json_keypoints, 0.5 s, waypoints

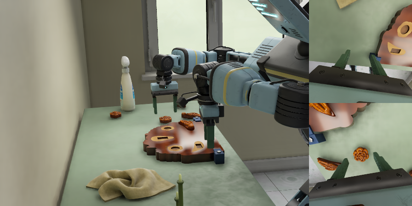R 415 -561 58, -1 1 -100, 97 -24 -1, 75. L 492 -37 108, -1 -1 -100, -37 -93 1, 60. Base. Camera 1078 1024 568, -35 -90 -27, -93 37 -5
{"right": {"points": [415.3, -562.3, 178.2, 368.6, -549.8, 58.6, 460.6, -572.8, 57.9]}, "left": {"points": [493.1, -35.6, 228.2, 477.1, -73.7, 108.6, 507.0, 0.6, 107.7]}, "base": [0.0, 0.0, 0.000]}

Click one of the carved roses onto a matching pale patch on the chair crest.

{"right": {"points": [415.0, -566.3, 139.6, 368.4, -553.8, 19.9, 460.4, -576.8, 19.3]}, "left": {"points": [493.2, -35.8, 228.1, 477.2, -74.0, 108.5, 507.1, 0.4, 107.6]}}
